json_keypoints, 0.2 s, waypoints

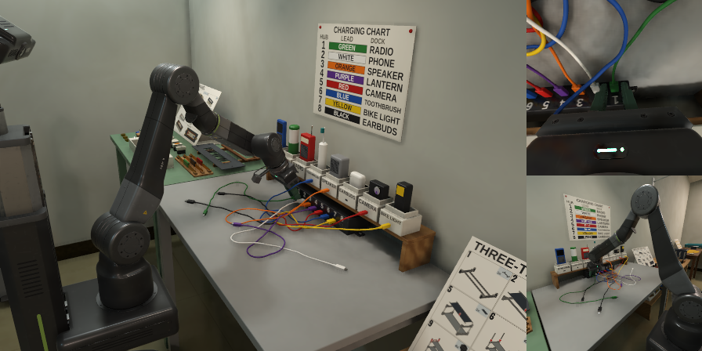R 659 81 35, 50 0 -87, 0 100 0, 25. Base. Camera -68 -1038 610, 44 82 -36, 88 -47 1
{"arm": {"points": [598.7, 81.0, 138.9, 658.7, 58.9, 35.0, 658.6, 103.7, 35.0]}, "base": [0.0, 0.0, 0.000]}

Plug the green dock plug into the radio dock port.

{"arm": {"points": [583.1, 83.5, 161.2, 642.5, 61.3, 57.2, 643.5, 103.1, 57.3]}, "base": [0.2, 0.0, 0.000]}
